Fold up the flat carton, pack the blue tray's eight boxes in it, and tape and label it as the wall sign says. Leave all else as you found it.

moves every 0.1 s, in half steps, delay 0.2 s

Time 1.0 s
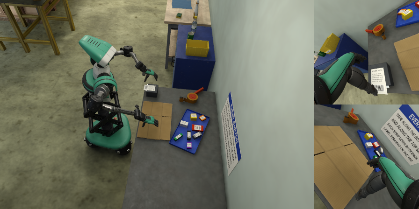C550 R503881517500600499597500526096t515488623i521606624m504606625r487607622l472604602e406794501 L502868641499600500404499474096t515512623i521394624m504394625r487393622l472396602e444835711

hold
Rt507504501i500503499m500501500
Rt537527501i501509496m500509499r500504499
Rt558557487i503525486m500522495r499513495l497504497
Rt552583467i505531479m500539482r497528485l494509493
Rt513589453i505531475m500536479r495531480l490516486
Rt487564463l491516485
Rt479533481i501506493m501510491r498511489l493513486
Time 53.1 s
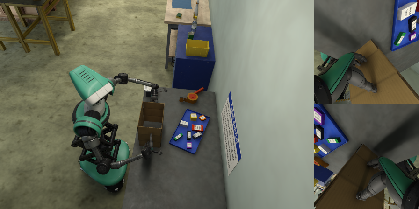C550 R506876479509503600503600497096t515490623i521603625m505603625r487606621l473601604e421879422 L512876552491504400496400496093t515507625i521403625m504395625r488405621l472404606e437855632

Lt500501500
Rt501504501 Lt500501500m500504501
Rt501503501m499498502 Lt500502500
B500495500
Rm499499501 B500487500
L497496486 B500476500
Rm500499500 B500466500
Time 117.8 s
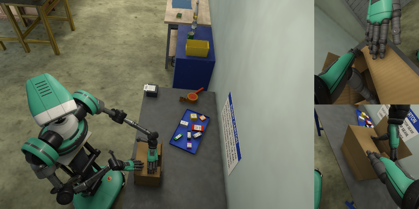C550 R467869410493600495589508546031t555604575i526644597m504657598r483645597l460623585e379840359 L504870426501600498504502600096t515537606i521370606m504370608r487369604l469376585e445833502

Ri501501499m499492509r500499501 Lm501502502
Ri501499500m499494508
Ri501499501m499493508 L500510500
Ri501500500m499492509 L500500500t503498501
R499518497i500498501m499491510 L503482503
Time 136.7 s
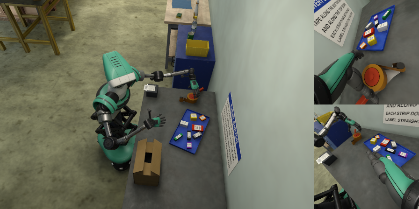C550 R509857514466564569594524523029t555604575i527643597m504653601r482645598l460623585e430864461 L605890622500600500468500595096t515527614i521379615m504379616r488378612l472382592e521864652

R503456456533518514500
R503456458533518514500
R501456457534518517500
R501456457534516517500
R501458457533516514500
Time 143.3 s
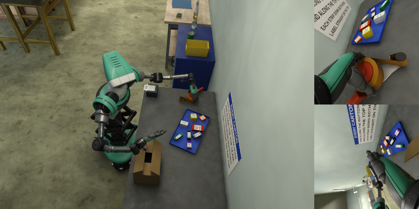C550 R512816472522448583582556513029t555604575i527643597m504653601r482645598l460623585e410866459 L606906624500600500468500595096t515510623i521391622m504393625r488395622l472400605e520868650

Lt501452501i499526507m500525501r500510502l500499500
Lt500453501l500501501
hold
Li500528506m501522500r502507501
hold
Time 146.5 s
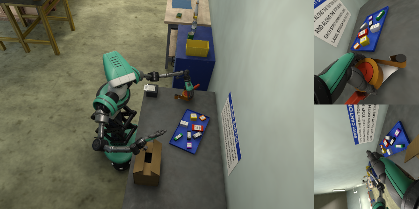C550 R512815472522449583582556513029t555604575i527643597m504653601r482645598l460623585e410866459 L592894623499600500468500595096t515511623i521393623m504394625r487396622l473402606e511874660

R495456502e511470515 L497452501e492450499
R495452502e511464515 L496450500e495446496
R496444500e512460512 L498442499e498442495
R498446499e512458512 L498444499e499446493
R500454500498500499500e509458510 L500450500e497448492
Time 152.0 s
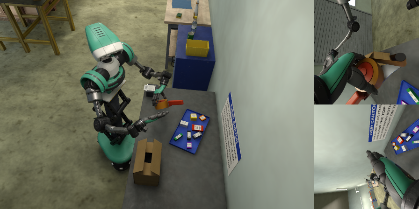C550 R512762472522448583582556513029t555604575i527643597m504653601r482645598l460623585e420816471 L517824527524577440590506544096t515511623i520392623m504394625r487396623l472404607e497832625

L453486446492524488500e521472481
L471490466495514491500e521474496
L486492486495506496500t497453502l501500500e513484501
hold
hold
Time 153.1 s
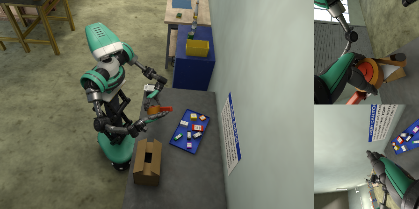C550 R512762472522448583582556514029t555604575i527643597m504653601r482645598l460623585e420816471 L509821516520572433596501530096t515511623i521392623m504394625r487396622l472405607e500826619

B497483516
Lt495454502i499519505r502508502l500503501 B496479519
B496475522
Ll500501501 B495471525
B495468529
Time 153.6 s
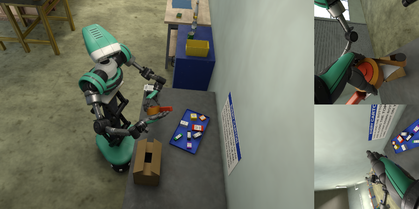C550 R513762470517448584581556518029t555604575i527643597m504653601r482645598l460623585e421816463 L507821514523572434594501534096t515511623i521392623m504394625r487396623l473405607e492826616

B494465532
Ll501503501 B494462535
B493459537
B493456539
Li498519505l501500500 B492454542
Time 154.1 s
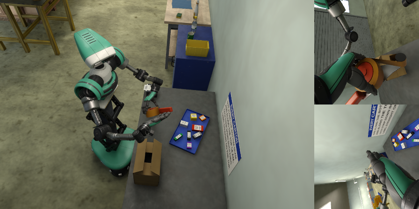C550 R515762466508448585579556527029t555604575i527643597m504653601r482645598l460623585e425816449 L505821509530572437589501545096t515511623i521392623m504394625r488396623l473405607e478826609

B492451544
B492449546
Lm501524500l500503501 B492447547
B492446549
B492445550
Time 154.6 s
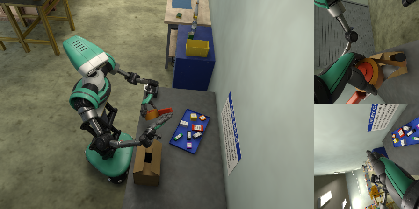C550 R519762461495448585574556538029t555604575i527643597m504653601r482645598l460623585e432816430 L502821502539572443582501558096t515511623i521391623m504394625r488396623l473404607e460826596

Ll501500500 B492444551
B491443551
B491443551
B491443551
Lt496455502l500504502 B492443551
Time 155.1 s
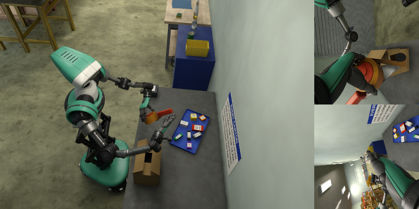C550 R525762456478448583565556552029t555604575i527643597m504653601r482645598l460623585e445816410 L500821493550572452569501573096t515511623i521391623m504394625r488396623l473404606e442826579

B491443551
B492444551
Ll501500500 B492445550
B492447548
B491449546
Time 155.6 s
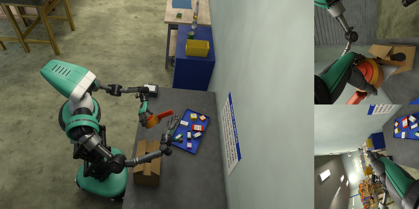C550 R531762453465448578555556562029t555604575i527643597m504653601r482645598l460623585e461816393 L500821485557572460556501583096t515511623i521391623m504394625r488396623l472405607e428826558

B492451544
B493452543
B493455541
B493458538
B493461535
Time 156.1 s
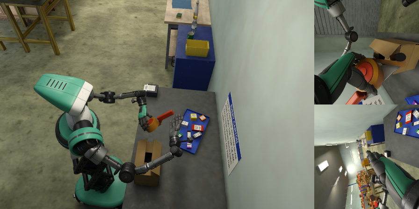C550 R536762450453448571545556570029t555604575i527643597m504653601r482645598l460623585e476816381 L501821477563572470542501591096t515511623i521391623m504394625r488396623l473405607e418826539

B494464532
B494467530
B495470527
B495474524
B496478520
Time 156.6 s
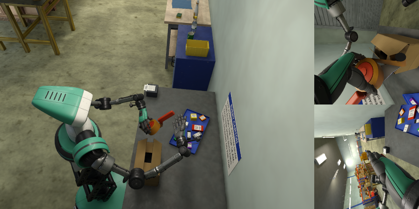C550 R541762449444448565536556575029t555604575i527643597m504653601r482645598l460623585e489816373 L503821471566572478530501595096t515511623i521391623m504394625r488396623l473405607e413826523

B497482516
Li499518505m500524500l500501501 B498485513
B498489510
B498493506
hold
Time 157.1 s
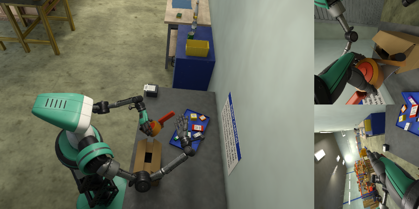C550 R544762449441448562531556577029t555604575i527643597m504653601r482645598l460623585e496816370 L504821469567572482525501597096t515511623i521391623m504394625r488396623l473405607e412826516

Lt497455502l500503501
hold
Ll500501501
hold
hold
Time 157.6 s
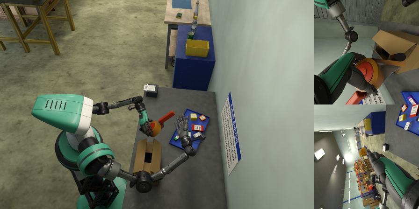C550 R544762449440448561531556577029t555604575i527643597m504653601r482645598l460623585e496816370 L504821469567572482524501597096t515511623i521391623m504394625r488396623l472405607e412826515

Lm500525500l501503501
hold
hold
Lt496455502l500501500
Re501494487
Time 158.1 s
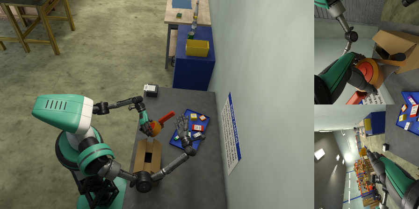C550 R544762449440448561531556577029t555604575i527643597m504653601r482645598l460623585e496816370 L504821468567572482524501597096t515511623i521391623m504394625r488396623l473405607e412826515

Re503482471
Re504472460
Re503468458
R498500499e503468462
Re502480475
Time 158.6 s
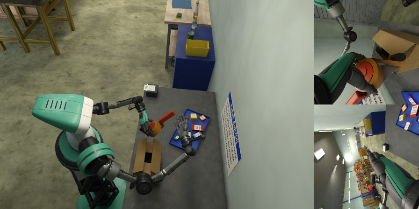C550 R544762449440448561531556577029t555604575i527643597m504653601r482645598l460623585e497811363 L504821468567572482524501597096t515511623i521391623m504394625r488396623l472405606e412826515

hold
hold
hold
hold
Rt505496500i499494507m500492508r501493506l502497504
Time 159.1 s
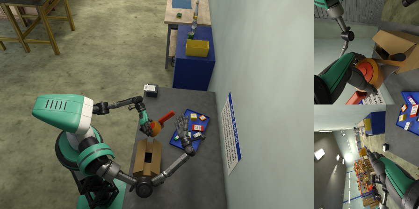C550 R544762449440448561531556577029t555604575i527643597m504653601r482645598l460623585e497808360 L504821468567572482524501597096t515511623i521391623m504394625r488396623l472405606e412826515

Rt503493502i498495506m500485514r503485514l504496505
Rt513489504i497495506m499484514r504485513l505496505
Rt534472504i497485512m499483512r502484512l501496505
Rt535471502i499485512m499482510r500483510l498487510
Rt530467502i500484511m499482509r499482509l497486510
Rt521461501i499483509m500481508r500482508l499486509
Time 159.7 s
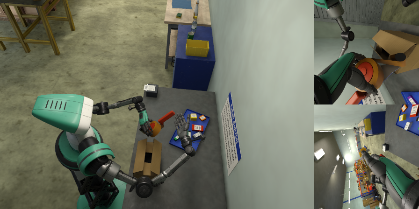C550 R544762449440448561531556577034t585580579i523628612m504630620r486623615l463616593e497808360 L504821468567572482524501597096t515511623i521391623m504394625r488396623l472405606e412826515

Rt515464500i499483508m500481506r501481506l502486507 Ll501502501
Rt507460504i499482507m500480505r502481504l503485506
Rt499460507i499482505m500480503r501484503l503485505
Rt492461509i499482504m500482501r501488501l502487504
Rt486461508i499481502m501486500r500491499l502489503
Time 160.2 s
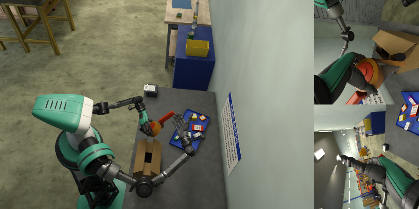C550 R544762449440448561531556577061t606525584i522602624m503600630r487594625l464591606e497808360 L504821468567572482524501597096t515511623i521391623m504394625r488396623l473405607e412826515

R498500499t486462500i499482501m501490499l502491502
R498510504t490473498m500493498r500495498l501495501 L497500497500502500500
R499526508t490483500m500495498r501494498 L494502493
R498552516t486491507m500495497r501494498 L493502491501504503500
R498574521t483492508m500496497 L494502493501504503500
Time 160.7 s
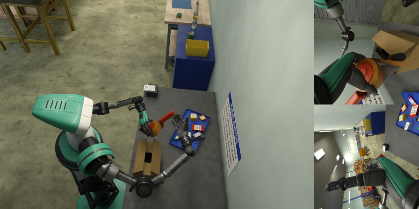C550 R544765450440448561531556577088t587477592i521578626m504582628r487581623l466579609e497809360 L504822468567572481525501597096t515511623i521391623m504394625r488396623l473405607e412826515

R496592526t482494509m500497498 L498500495
R497598529t479494509
R497600529t475496510
R497598529t476497508e486530518 L497496501
R495596533t479498505e487528521
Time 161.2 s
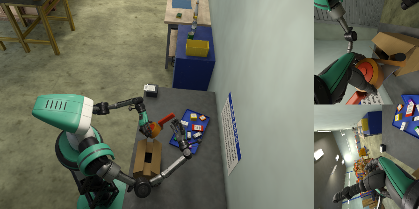C550 R543789457440448561531556577094t555469608i521578626m504578626r488579622l467579609e493819363 L503823467565573481527501596096t515511623i521391623m504394625r488396623l473405607e412826515

R497590538500502500500t479499504e489526530
R502572553t476500503
R505546567t478501502
R507522581
R508508584
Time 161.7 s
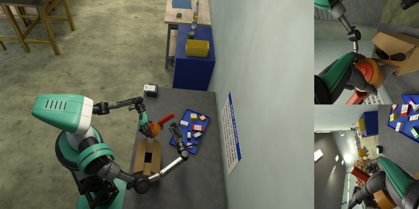C550 R543807468441448561531555577095t523468614i521578626m504578626r488579622l467579609e491824373 L503822467565573481527501596096t515511623i521391623m504394625r488396623l473405607e412826515

R508498568
R506498544
R501498518
R498498504
hold
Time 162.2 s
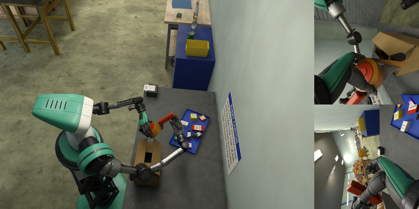C550 R545808482441448562531556577094t517469614i521578626m504578626r488579622l467579609e494821386 L503823467565573481527501596096t515511623i521391623m504394625r488396623l473405607e412826515

hold
R488490502
R474480504
R458466506502498501500
R449456509504498500500
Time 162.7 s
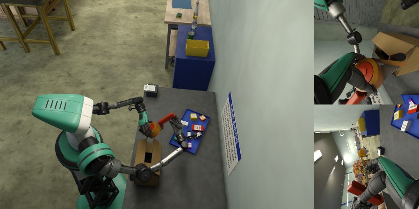C550 R542806483441448562531556577094t517469614i521578626m504578626r488579622l467579609e493823384 L503823467565573481527501596096t515511623i521391623m504394625r488396623l473405607e412826515

R450456511
R457462515 Lm501526500
R464466518e501498487
R467468517
R475474513
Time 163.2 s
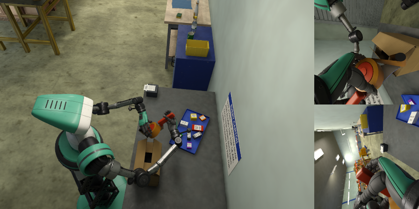C550 R532797486440447561531554578094t517469614i521578626m504578626r488579622l467579609e491825379 L503822467565573481527501596096t515511623i521391623m504394626r488396623l473405607e412826515

R481482509
R490490504
hold
R497498501
hold
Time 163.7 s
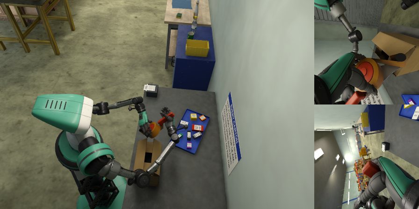C550 R528793488440447560531554578094t517469614i521578626m504578626r488579622l467579609e491825378 L503822467566573481527501596096t515511623i521391623m504394626r488396623l473405607e412826515

Ri500493500m500493500r500493500l500494500
R498498499i501492501m499491502r498490502l496486500
Ri501482496m500483494r499483496l497484499
Ri501482496m501483494r500483495l500485498
Ri500482495m501483493r502483494l504487497
Ri499484493m501485491r502485492l504488496
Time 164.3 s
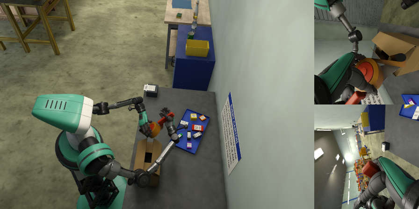C550 R528793488440447560531554578075t517469614i522559623m504559621r487560618l464560608e491825379 L503822467566573481527501596096t515511623i521391623m504394626r488396623l473405607e412826515

Ri498484492m501485490r502485491l504488495
Ri498485491m501486489r502486490l503489494
Ri498487490m501488489r502487490l503489493
Rm501489488r502488489l502490493
Ri499495494m500490487r501489488l502490492
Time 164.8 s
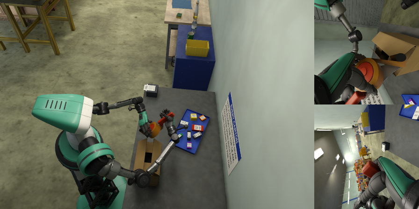C550 R528793488440447560531554578054t517469614i520537612m506539608r490539606l473548602e491825379 L503822467566573481527501596096t515511623i521391623m504394626r488396623l473405607e412826515

Ri500497495m500491487r501490487l501490492
Ri500498495m500494488r501492487l501490491
Ri500500497m500501496r500501496
Ri500499495m500499493r500497491l498491490
Ri500498495m500500493r500498492l498492489
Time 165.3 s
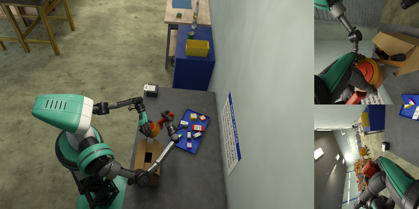C550 R528793488440447560531554578046t517469614i519531603m506528589r492525588l478535589e491825379 L503822467566573481527501596096t515511623i521391623m504394626r488396623l473405607e412826515

Ri500498494m500499492r501497490l498492489
Ri500499494m500501494r500500493l498496491
Ri500499495m500502495r500501495l499498492
Ri500500495m500502495r500502495l499498492
Ri500500495m500502495r500502495l499498491
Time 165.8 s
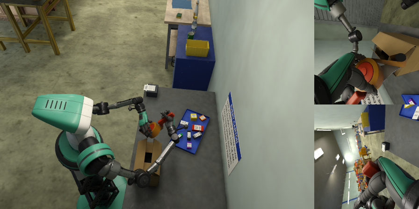C550 R528793488440447560531554578045t517469614i519529592m506530577r492525574l476526573e491825379 L503822467566573481527501596096t515511623i521391623m505394626r488396623l473405607e412826515

Ri500500495m500502495r500502495l499498490
Ri500500495m499502495r500502496l499498490
Ri500501495m499502495r500503496l499498490
Ri500501495m499502495r500502495l499498490
Ri500501495m499502495
Ri500501495
Ri500501495m500502495
R498498499499500502500
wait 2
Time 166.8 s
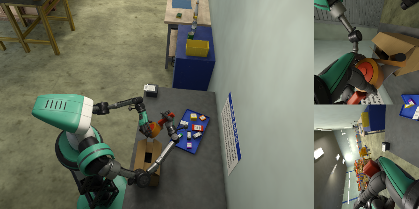C550 R528793488440447560531554578047t517469614i519531578m505532575r492527572l476526571e491825379 L503822467565573481527501596096t515511623i521391623m505394626r488396623l473405607e412826515

Rt499503502i500502496
Rt498514507
Rt498523510i500502496
Rt497525508i500502496
Rt498534506
Rt498540504
Rt497538501
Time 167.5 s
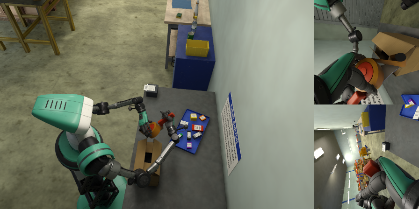C550 R528793488440447560531554579020t513497625i519534575m505532574r492527572l476527571e491825379 L503822467565573481527501596096t515511623i521391623m505394626r488396623l473405607e412826515

Rt498526500i500501496
Rt501518500i500501495m500501494r500501495l498498489
Rt505513500
Rt509512500m500501494
hold
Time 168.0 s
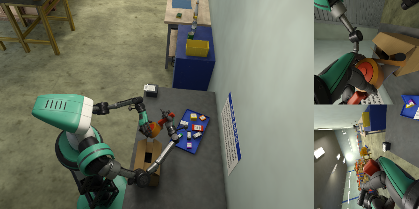C550 R528793488440447559531553579002t514517628i519534575m505533574r492528572l477527571e491825379 L503822467565573480527502596096t515511623i521391623m504394626r488396623l473405607e412826515

L500500500t497466504i499514504m500519501r501507501
Lt499489503i500505502m500507501r500502500l500501500
Lt500501500i500499500m500499500r500499500l500499500
L498500499i500499499m500499499r500498499l501501500
L498500499500500500500t499500500i500499499m500498498r500498499l500498499
Lt499500500i500497498m500498498r500497498l500497499
Lt500503498i500495496m500494496r500494497l500493497
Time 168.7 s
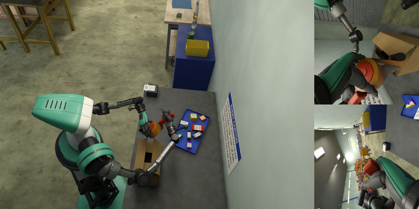C550 R528793488439447559531553579000t518518628i519534575m506533574r492528572l477527571e491825379 L503822467565573480527502596096t516515622i521388622m504392625r487394622l473405607e412826515

Lt500512493i500491493m500490494r501491495l500490494
Lt504516489i500485487m500487491r501488493l500486491
Lt501510493i500487488m500492494l499484488
Lt498503497i500496496m500497497r500493495
Lt497499500i500504503
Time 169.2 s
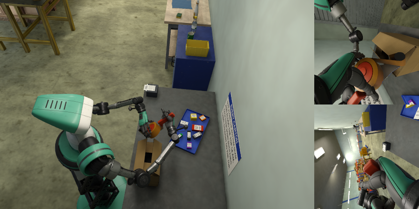C550 R528793488440447560531553579000t518518628i519534575m506533574r492528572l477527571e491825379 L503822467565573480527502596096t517528614i521378614m504380617r488383616l473392600e412826515

Lt498499501
Lt500499500
hold
hold
L497498501
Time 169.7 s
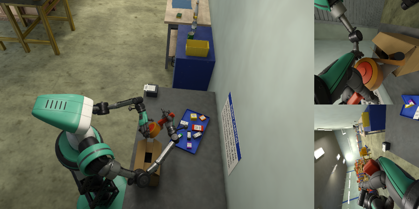C550 R528793488440447560531553579000t518518628i519534575m506533574r492528572l477527571e491825379 L503822467565573480527502596096t514526614i521379614m504379615r488378612l471382592e412826515

L496494500
L490490502
L478476506
R498494499 L465460511
R493484491498500499500 L451444514
R488472478500500496500 L446440516
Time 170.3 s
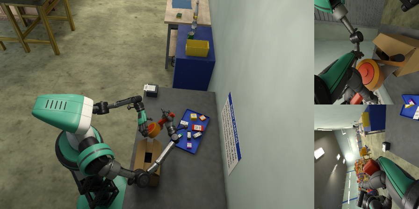C550 R528793488440447560531553579000t518518628i519534575m506533574r492528572l477527571e491825379 L499818468565573480527502596096t514526614i521379614m504379615r488378612l471382592e411826517

R477458456500500489500 L449448513498496504500
R469446435500498485500 L462464508496492509500
R460446418501498483500 L480492500491486516500
R458454409502498479500 L496516494486482522500
R456466403503498477500e477486410 L504532491485478526500
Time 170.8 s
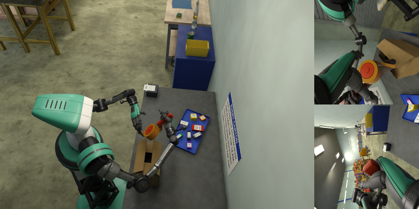C550 R522783476435453559537548580000t518518628i519534575m506533574r492528572l477527571e490823367 L489808471562576482522506597096t514526614i521379614m504379615r488378612l471382592e408824521

R455470401504498476500 L508536492485478526500
R452474402502498475500 L508538492485478526500
R450474401502498475500 L508538492485478526500
R451476399504498476500 L508538490485476526500
R451480399504496476500 L508538490485476526500
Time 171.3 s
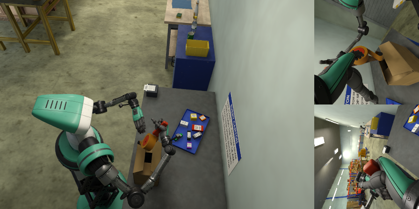C550 R510776451426466558546537581000t518518628i519534575m506533574r492528572l477527571e482820345 L490817469547586481499522598096t514526614i521379614m504379615r488378612l471382592e406828518

R454484398504496476500 L508538490485476526500
R454486398504498476500 L508538492485478526500
R454488398504498474500 L509538493485478526500
R452492397503496473500 L509538495485478526500
R454498398503496473500 L507536494486478524500
